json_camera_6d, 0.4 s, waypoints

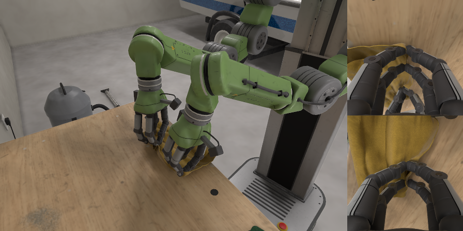R -57 65 690, 2 91 42, -55 36 -76, 0, tips 18 -2 146, 18 7 147, -18 10 148, -18 -6 147. L 13 121 606, -24 78 57, -82 16 -55, 0, tips 19 6 148, 18 -5 147, -18 -5 148, -18 5 148. Camera 1364, -3 -82 -58
{"right": {"position": [-0.057, 0.065, 0.690], "rotation": [0.838, 0.213, -0.503, -0.546, 0.360, -0.756], "gripper": 0.000, "thumb": [0.018, -0.002, 0.146], "index": [0.018, 0.007, 0.147], "middle": [-0.018, 0.010, 0.148], "ring": [-0.018, -0.006, 0.147]}, "left": {"position": [0.013, 0.121, 0.606], "rotation": [0.521, 0.600, -0.607, -0.821, 0.156, -0.550], "gripper": 0.000, "thumb": [0.019, 0.006, 0.148], "index": [0.018, -0.005, 0.147], "middle": [-0.018, -0.005, 0.148], "ring": [-0.018, 0.005, 0.148]}}

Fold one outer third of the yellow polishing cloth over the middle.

{"right": {"position": [-0.073, 0.069, 0.681], "rotation": [0.702, 0.285, -0.652, -0.712, 0.302, -0.634], "gripper": 0.000, "thumb": [0.018, 0.027, 0.125], "index": [0.018, -0.035, 0.115], "middle": [-0.018, -0.034, 0.115], "ring": [-0.018, 0.037, 0.113]}, "left": {"position": [-0.021, 0.133, 0.583], "rotation": [0.729, 0.531, -0.432, -0.639, 0.300, -0.709], "gripper": 0.000, "thumb": [0.019, -0.017, 0.134], "index": [0.018, 0.025, 0.128], "middle": [-0.018, 0.027, 0.127], "ring": [-0.018, -0.029, 0.127]}}
